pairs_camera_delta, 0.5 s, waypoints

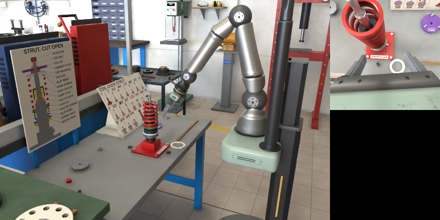R 12 0 1577, -48 76 44, 33 -31 89, 94. Base. Camera 1483, -1 -94 -34

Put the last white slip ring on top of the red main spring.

position x=+63 y=+147 z=+93 rotation rx=-11.9 ry=+17.3 rz=-23.4 grip=+8 | base forward=+0 left=+0 turn_left=+0.0
